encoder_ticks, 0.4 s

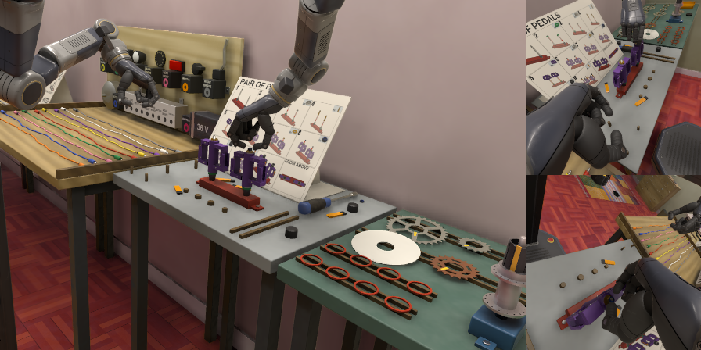R joints 20 90 -131 66 -25 56 71, 462 -71 133, 1 0 -100, -51 86 0, 7, tips 17 31 107, 18 62 108, 6 43 74, -10 40 66, -21 39 59. L joints 73 26 -48 93 68 -108 -39, 369 264 179, -32 -34 -88, -73 69 0, 14, tips 18 -27 106, 17 -67 108, 6 -44 74, -10 -40 66, -21 -39 60. Torso joints 692. Base. Camera -260 -757 390, 72 63 -30, 68 -73 9
2274,3075,557,2795,1769,2688,2858,7,17,31,107,18,62,108,6,43,74,-10,40,66,-21,39,59,2884,2345,1498,3105,2825,818,1608,14,18,-27,106,17,-67,108,6,-44,74,-10,-40,66,-21,-39,60,692,0,0,2048

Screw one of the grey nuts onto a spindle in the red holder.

2198,3027,616,2669,1655,2901,2702,0,18,36,107,19,54,108,6,43,74,-10,40,66,-21,40,59,2885,2346,1497,3108,2826,817,1610,14,18,-27,106,18,-67,108,6,-44,74,-10,-40,66,-21,-39,60,691,0,0,2048
